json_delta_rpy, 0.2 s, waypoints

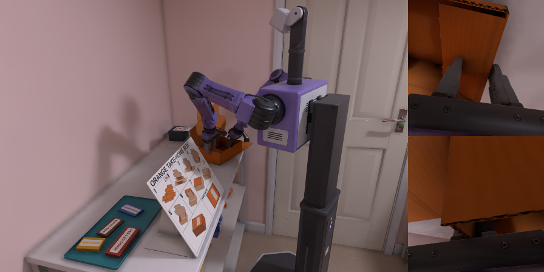R 524 -181 25, 50 2 -87, -4 100 0, 6. L 503 32 80, 17 -17 -97, -1 98 -18, 44. Base. Camera -402 1103 671, 62 -70 -34, -76 -65 -4

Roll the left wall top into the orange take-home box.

{"right": {"position": {"x": 0.1, "y": 0.7, "z": -3.1}, "rotation": {"roll": 0.1, "pitch": -0.1, "yaw": 0.0}, "grip": 0.00}, "left": {"position": {"x": 2.8, "y": 3.0, "z": -9.3}, "rotation": {"roll": 4.4, "pitch": -9.0, "yaw": 0.7}, "grip": 0.39}}
